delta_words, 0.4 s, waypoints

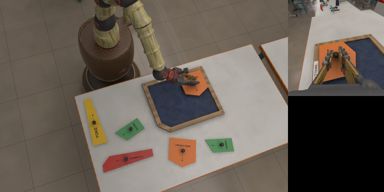R 368 1287 606, 79 60 13, 16 0 -99, 19. Base. Camera 1346, 5 93 36, 100 -6 0

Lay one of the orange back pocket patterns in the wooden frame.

R down 11 away 1 tipaway 0 close 18 B500500500
